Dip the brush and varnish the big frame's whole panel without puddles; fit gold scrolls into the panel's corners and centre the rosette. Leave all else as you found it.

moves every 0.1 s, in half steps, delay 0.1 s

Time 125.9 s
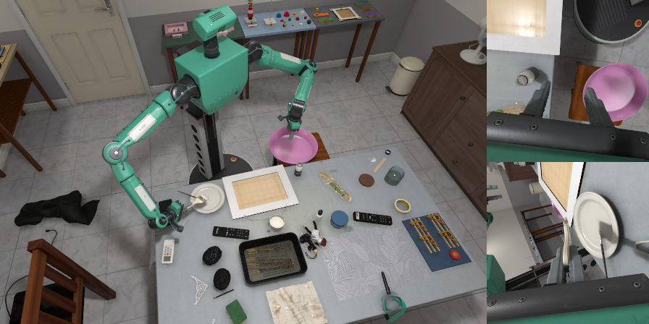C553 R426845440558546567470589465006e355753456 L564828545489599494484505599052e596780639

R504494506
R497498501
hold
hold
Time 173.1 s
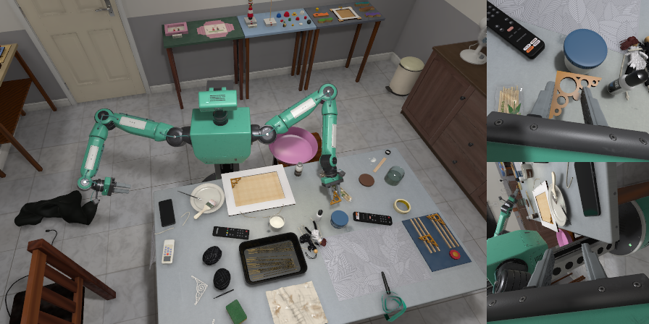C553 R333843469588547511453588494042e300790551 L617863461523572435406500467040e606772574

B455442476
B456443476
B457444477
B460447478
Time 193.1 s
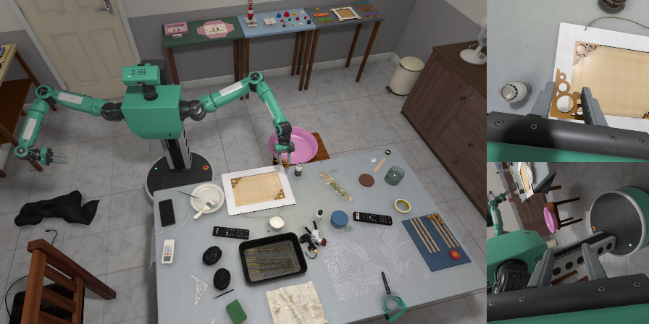C553 R237842514587547512453588493042e203789595 L556849508507588453401500484040e515785617

L480544504
L472560503500498500500
L467568504
L467568504
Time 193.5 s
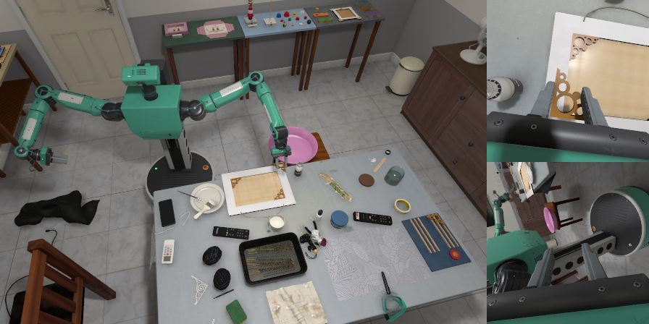C553 R237843514587547512453588493042e203789595 L551860508508588453401500483040e515784616

L469568504
L470568502500498500500e507506486
L468568502e508506482
L469566504500498500500e508508482
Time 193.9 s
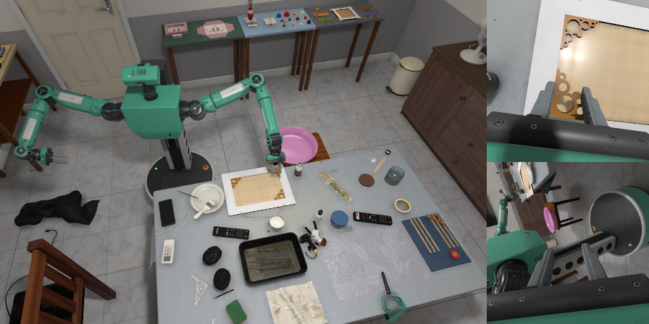C553 R237843514587547512453588493042e203790595 L544875508508588453402500482040e517785613

L479554506
L492538504
L499522504
L501514503
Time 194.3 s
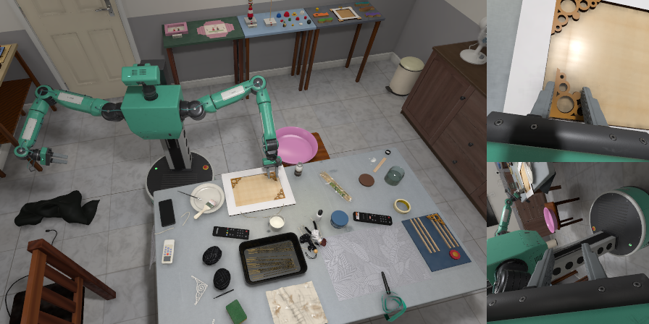C553 R237842514587547512453588493042e203790595 L541884509508588454402500482040e518786610

L501506503
hold
hold
hold
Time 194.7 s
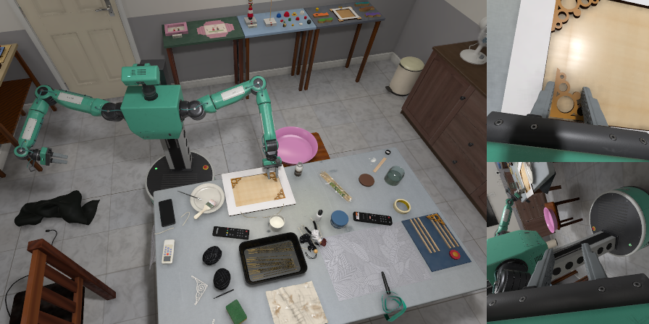C553 R236843514588547512454588493042e203790595 L541885509509588453402500482040e518786610

L499500502
L499498502
L498498506
L499498508500500500510
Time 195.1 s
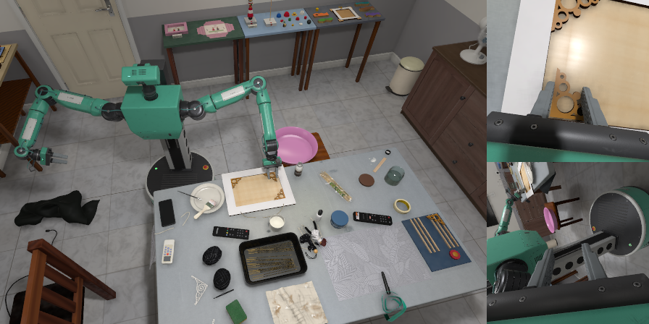C553 R237843514587547512453588493042e203790595 L541885509508588454402500482040e518786610

L500498506500500500506
hold
hold
L499498502501500498500
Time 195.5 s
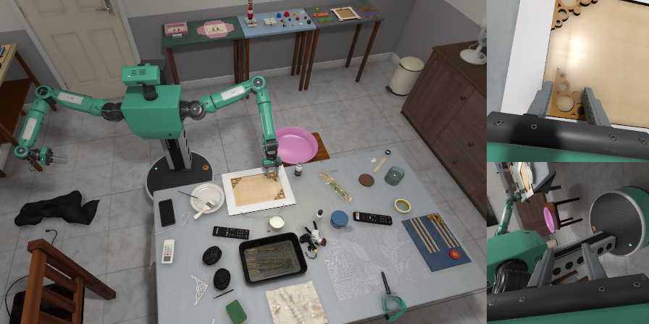C553 R237843514587547512453588493042e203790595 L541885510508588454402500482046e518786611

L498494506510498489500
L499490510519496481500
L500494506530496487500
L502498501537496498500
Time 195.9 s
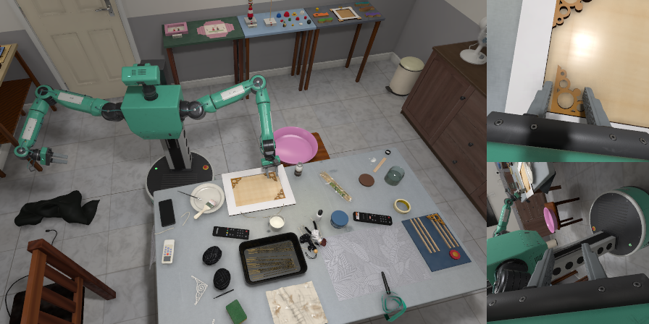C553 R236843514588547512453588493042e203790595 L541883511517592465403511481046e518784607

L503504499539496505500
L504504501534496505500
L509502505522496503500
L516498510
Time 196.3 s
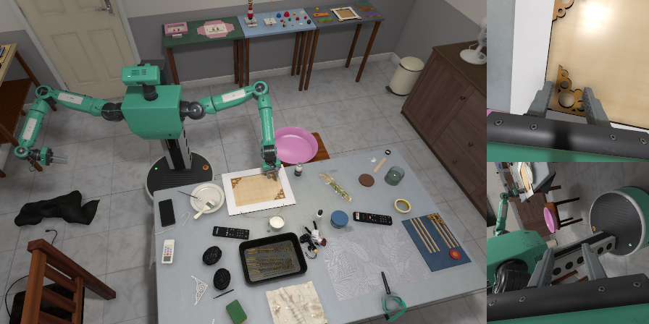C553 R237843514587547512453588493042e203790595 L542884511515598488403512480046e521789599

L519498513
L521498513
L515498511
L508498509
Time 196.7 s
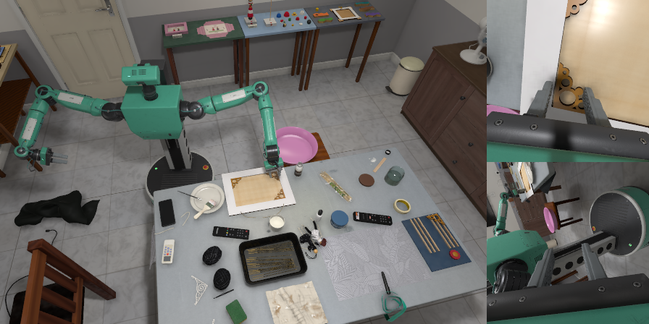C553 R237842514587547512453588493042e203789595 L546884513515598489403512480046e521788600

L499498502
L495496496
L496496494
hold
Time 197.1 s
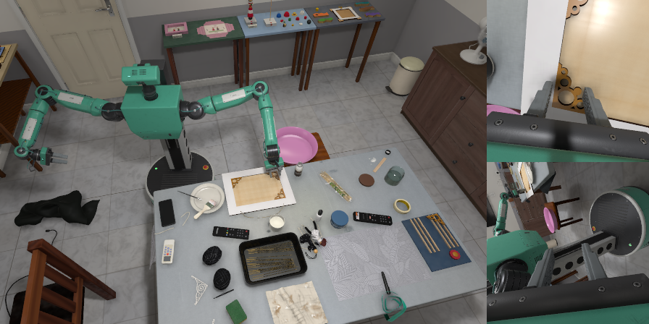C553 R237842514587547512453588493042e203790595 L546884512515598489403513480046e521788600

hold
hold
L499486502
L501468503499498502500
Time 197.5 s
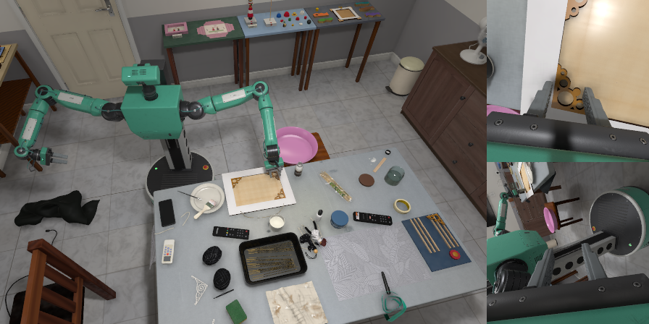C553 R237842514587547512453588493042e203790595 L546883512515598489403513480046e521788600

L508450501496486501500
L516438501494472498500
L521430501492464497500
L523430501492462499500e494490519
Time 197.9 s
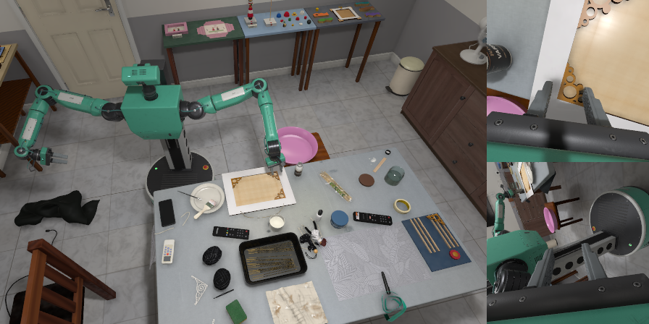C553 R237843514587547512453588493042e203790595 L548871512517598488408512464046e520784603

L525430502492460499500e494492519
L523430501492460499500e494490511
L527434501492460497500e495490509
L531440502492460497500e497492503
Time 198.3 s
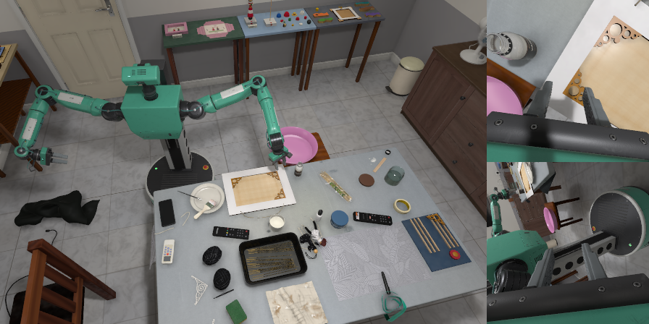C553 R237843514587547512453588493042e203789595 L553857512522597488422510438046e518782606

L539454503493462496500e500498500
L550468502493462496500
L561480500494460494500
L568492500494460492500
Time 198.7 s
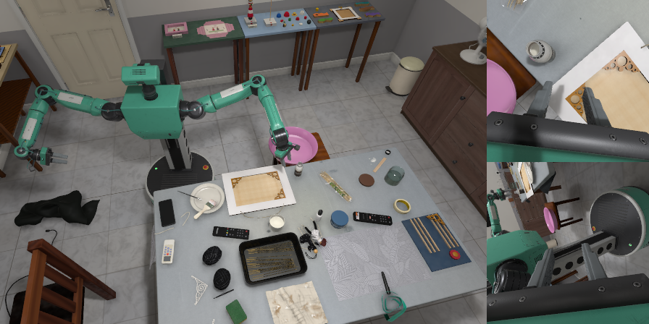C553 R237843514587547512453588493042e203789595 L564850512528596490443508418046e519783604

L570498501494462492500
L571498501494462492500
L573498502494460492500
L571498501494460492500
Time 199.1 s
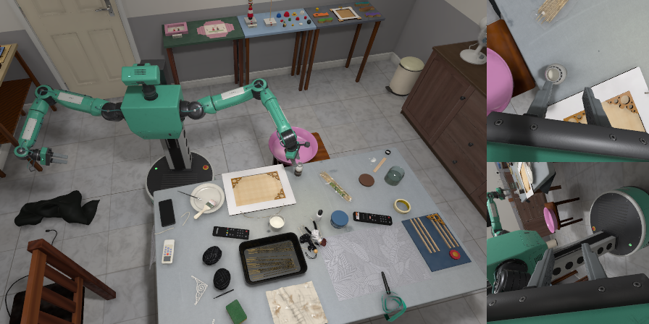C553 R237842514587547512453588493042e203789595 L579849512535594495469507405046e521786598

L571498501495460490500
L571498501497460490500
L570498501496462492500
L570498501494462492500
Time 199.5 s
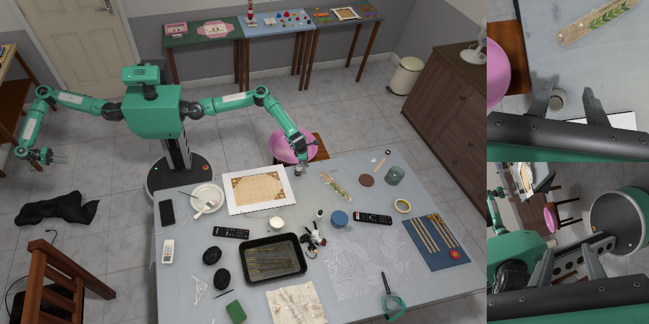C553 R237842514587547512453588493042e203789595 L593849512540592503497505400046e524794590

L571498501495462490500
L567498502495462490500
L552498501496470492500
L534498501498480495500
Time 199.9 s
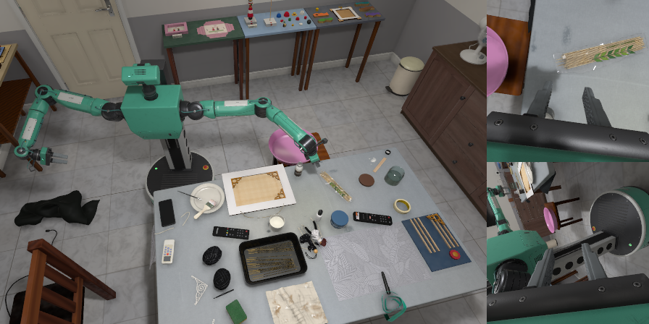C553 R237842514587547512453588493042e203789595 L607849512543590511523501403046e525807578

L516498501499490497500
hold
hold
hold
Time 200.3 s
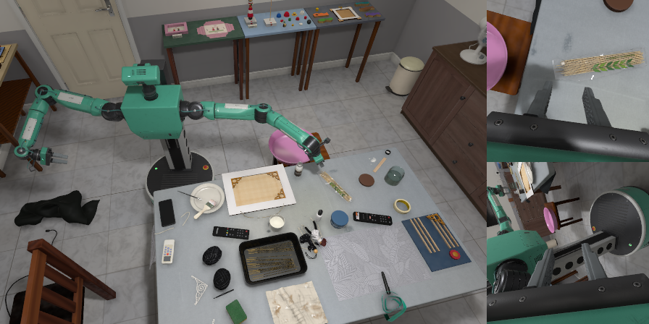C553 R237842514587547512453588493042e203789595 L609849512543589512527500404046e525810575

hold
hold
L497496501
hold
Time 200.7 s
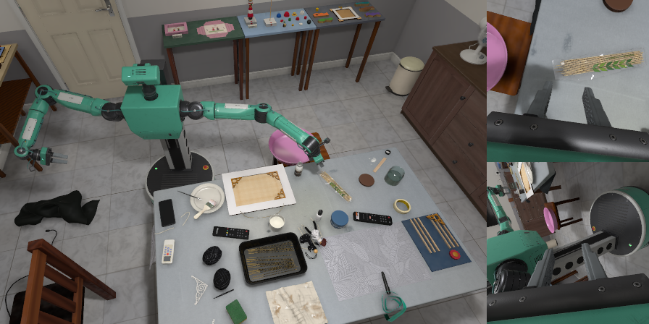C553 R237842514587547512453588493042e203789595 L609849512543589512527500404046e525810575

L497496501
hold
hold
B501501500
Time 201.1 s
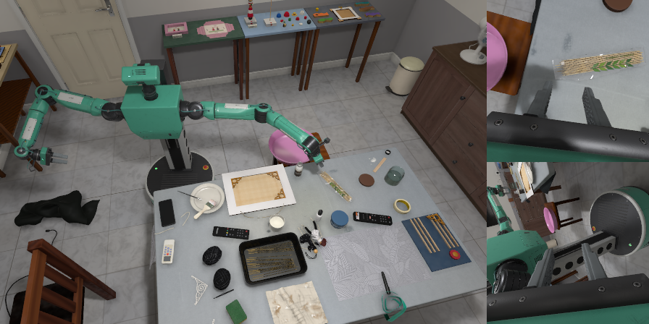C553 R237842514587547512453588493042e203789595 L609849512544589512527500404046e525810575

B503505500
B506512500
B510519500
B513525500
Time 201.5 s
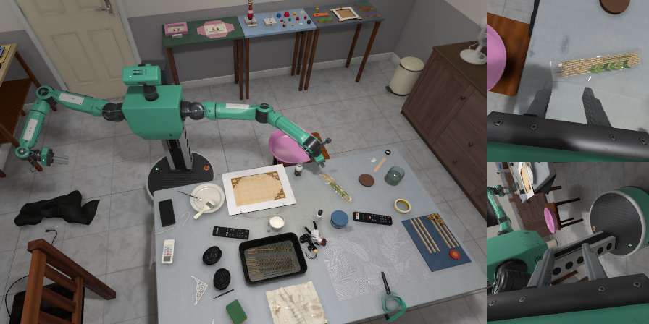C553 R240843512588547512454588493042e208789593 L613848510544589512527500404046e529810573

B516530500
B519536500
B522541500
B525546499
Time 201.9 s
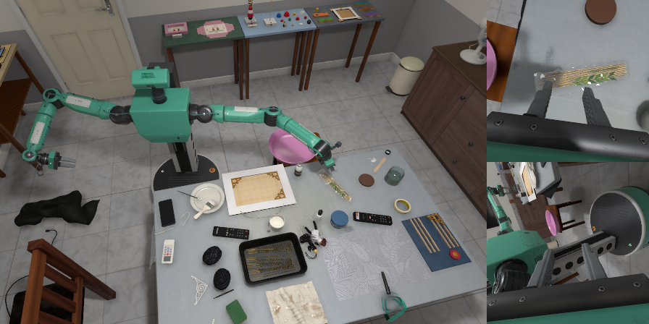C553 R255843504588547512454588493042e222789585 L628848502544589512527500404046e544810566

B527550499
B529555500
B531558500
B532561500
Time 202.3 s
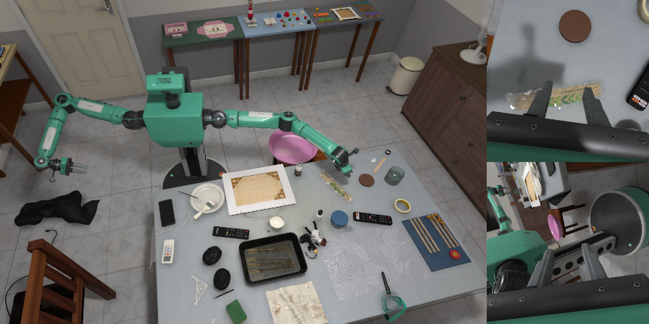C553 R278843493588547512454588493042e245789574 L650849491544589512527500404046e567810554

B534563500
B535565500
B536566499
B535567499
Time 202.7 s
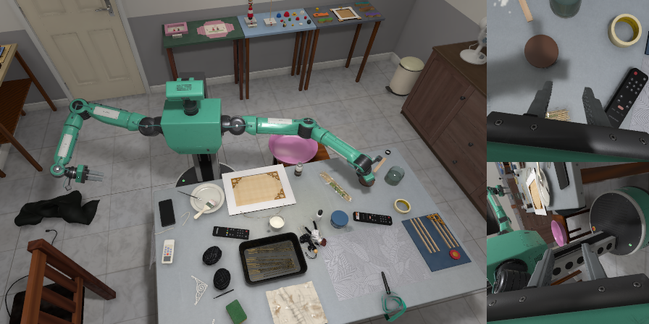C553 R305843479588547512453588494042e272789560 L677849476544589512527500404046e594810540

B535567500
B535566500
B535565500
B534563500
